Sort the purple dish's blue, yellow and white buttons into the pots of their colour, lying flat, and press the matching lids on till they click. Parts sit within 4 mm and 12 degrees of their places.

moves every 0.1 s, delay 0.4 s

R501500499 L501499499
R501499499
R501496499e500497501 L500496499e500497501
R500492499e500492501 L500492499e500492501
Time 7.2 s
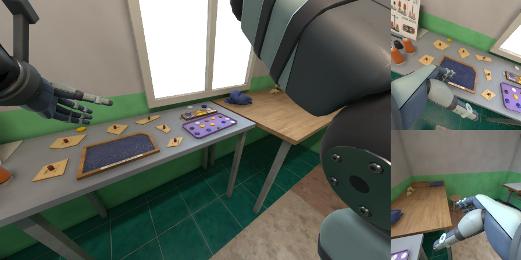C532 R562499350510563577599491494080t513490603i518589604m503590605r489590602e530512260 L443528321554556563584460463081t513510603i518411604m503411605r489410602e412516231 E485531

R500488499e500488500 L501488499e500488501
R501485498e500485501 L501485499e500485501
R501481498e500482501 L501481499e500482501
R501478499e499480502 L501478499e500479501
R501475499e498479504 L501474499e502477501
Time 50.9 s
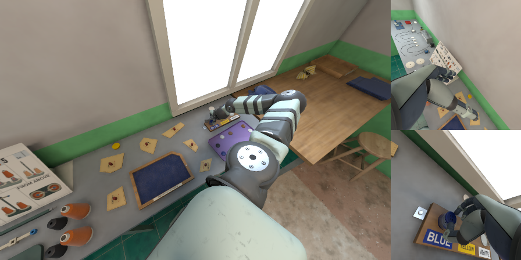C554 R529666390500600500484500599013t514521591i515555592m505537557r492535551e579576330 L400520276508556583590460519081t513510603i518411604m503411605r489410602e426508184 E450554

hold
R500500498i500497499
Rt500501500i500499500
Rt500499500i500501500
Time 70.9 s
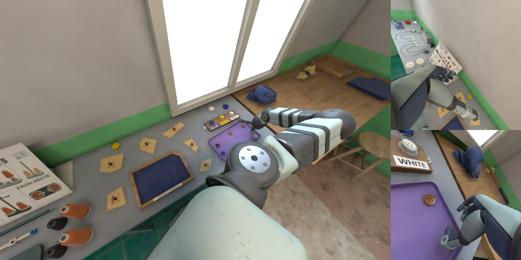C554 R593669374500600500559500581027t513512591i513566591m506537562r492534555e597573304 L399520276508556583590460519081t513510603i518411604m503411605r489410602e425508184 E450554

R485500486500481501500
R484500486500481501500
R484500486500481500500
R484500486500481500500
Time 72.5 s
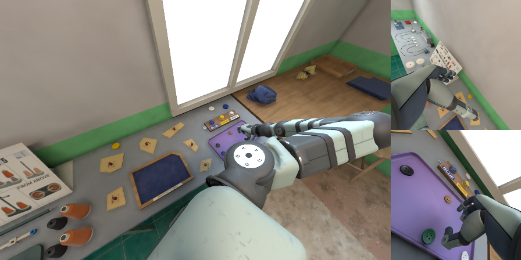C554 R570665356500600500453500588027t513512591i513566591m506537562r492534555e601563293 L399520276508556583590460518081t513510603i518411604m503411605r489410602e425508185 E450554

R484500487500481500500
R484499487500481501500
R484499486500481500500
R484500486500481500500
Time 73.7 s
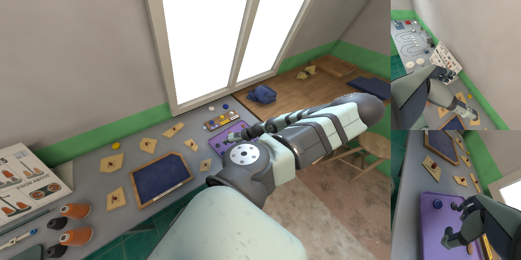C554 R550665341500600500403500524027t513512591i513566591m506537562r492534555e596558305 L399520276508556583590460519081t513510603i518411604m503411605r489410602e426508185 E450554

R495509494
R498503497
hold
hold
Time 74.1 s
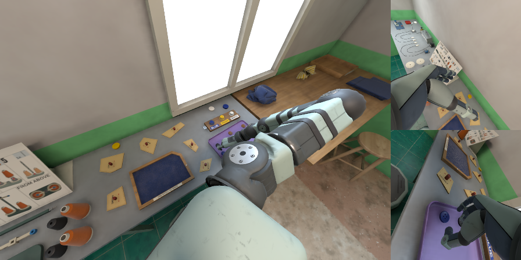C554 R543670335500600500400500503027t513512591i513566591m506537562r492534555e593561311 L399520276508556583590460519081t513510603i518411604m503411605r489410602e426508185 E450554

R507500500500500497500
R514502500500500495500
R514506499500500495500
R510508499500500497500
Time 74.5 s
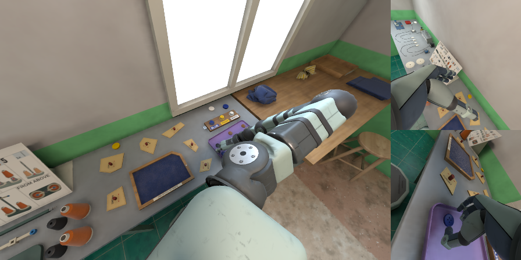C554 R542672334500600500400500502027t513512591i513566591m506537562r492534555e592563313 L399520276508556583590460519081t513510603i518411604m503411605r489410602e426508185 E450554

R506505501500500498500
R505501502
R506500504
R508500507
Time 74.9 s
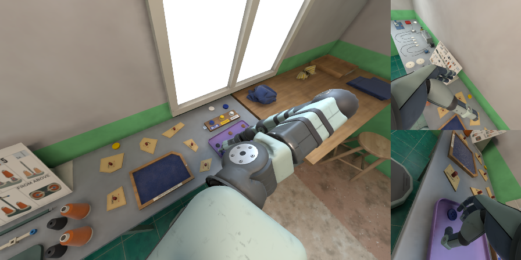C554 R546673334505600500400505502027t513512591i513566591m506537562r492534555e592562313 L399520276508556583590460519081t513510603i518411604m503411605r489410602e426508185 E450554

R510500508
R510500508i500500501
R508500505
R504499503
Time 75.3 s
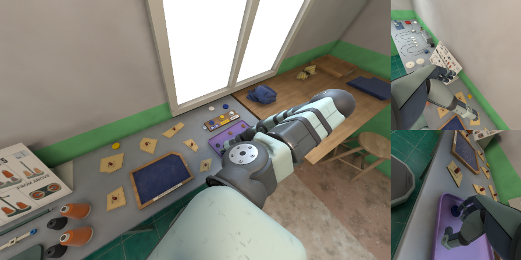C554 R549675336507600500400507502027t513512591i513566591m506537562r492534555e592563314 L399520276508556583590460519081t513510603i518411604m503411605r489410602e426508185 E450554

R498496501500500502500
R492493499500500504500
R487494497500500505500
R486497497501500504500
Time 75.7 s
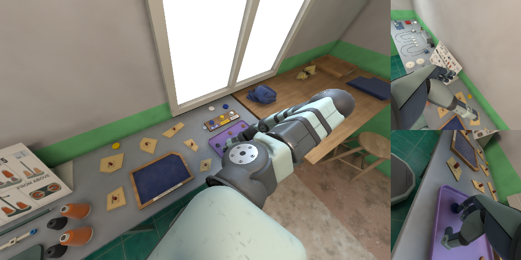C554 R552675339507600500400507502026t513512591i513566591m506537562r492534555e592563314 L399520276508556583590460519081t513510603i518411604m503411605r489410602e426508185 E450554

R490499498500500503500
hold
hold
hold
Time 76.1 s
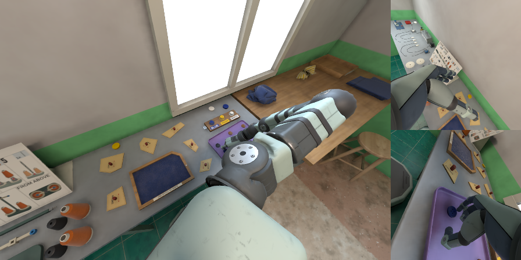C554 R549673339502600500400502502027t513512591i513566592m506537562r492534555e592563313 L399520276508556583590460519081t513510603i518411604m503411605r489410602e426508185 E450554

R497501496
R494503494
R495502495
hold
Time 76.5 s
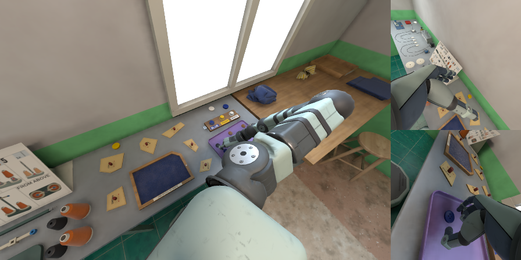C554 R547673339500600499400500502027t513512591i513566592m506537562r492534555e592564314 L399520276508556583590460519081t513510603i518411604m503411605r489410602e426508184 E450554

hold
hold
hold
hold
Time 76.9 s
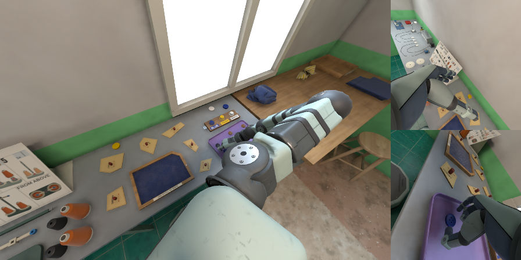C554 R545674338500600500400500502027t513512591i513566592m506537562r492534555e592565314 L399520276508556583590460519081t513510603i518411604m503411605r489410602e426508185 E450554

hold
R501500499
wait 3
R500502499t500503500i500496500
R499504499t500505500i500495500
R499504499i500495500
R499502499i501495500
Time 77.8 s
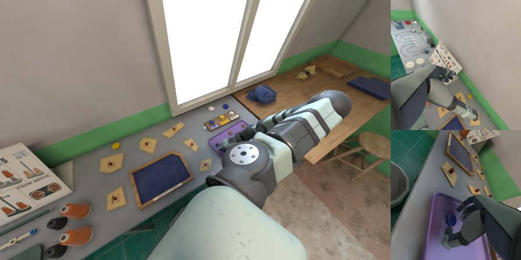C554 R545674338500600499400500502027t513512591i513566592m506537562r492534555e592565314 L399520276508556583590460519081t513510603i518411604m503411605r489410602e426508185 E450554

R500501498i501495500
Rt501501500i501495500
Rt501502500i501495500
R500499499t501504500i501495500
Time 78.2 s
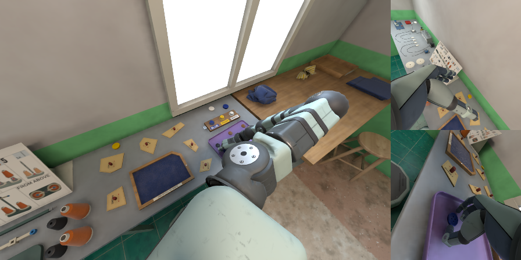C554 R545676338500600499400500502020t513516591i514561592m506537562r492534555e591566315 L399520276508556583590460519081t513510603i518411604m503411605r489410602e426508185 E450554

Rt500504500i500495500
R500498499t500500499i500499500
R500494500501501500500t500502499i500497498m500500499r500500499
R500490501501503500500t500504498i501496497m500500497r500500497
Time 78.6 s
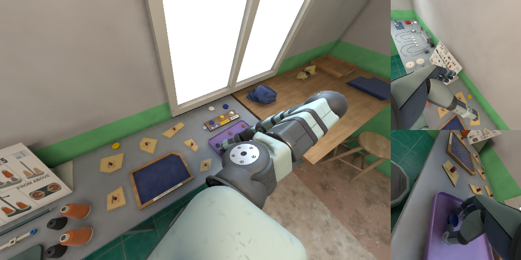C554 R545676338500600500400500502015t514518591i515555592m506537562r492534555e591566316 L399520276508556583590460519081t513510603i518411604m503411605r489410602e426508185 E450554

R498484504500508500500t500505499i501495498
R497480508500513500500m500500497
R496477510500517500500m500500497r500500498
R496477512500518500500r500500498
